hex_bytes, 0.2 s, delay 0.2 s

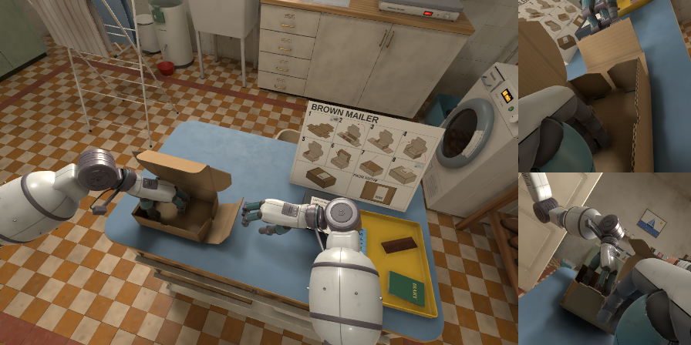R 20 650 309, -48 87 14, -82 -50 28, 36, tips 22 30 153, 30 86 155, 6 86 155. L -264 707 380, 0 100 0, -97 0 -24, 50, tips 21 -22 153, 30 -93 154, 6 -93 154. Base. Camera 730, 4 79 61, 100 -5 0

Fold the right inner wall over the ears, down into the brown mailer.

800800800800800800B2B800800800800800800800800800800800800800800800983800800800800800800800800800800800800
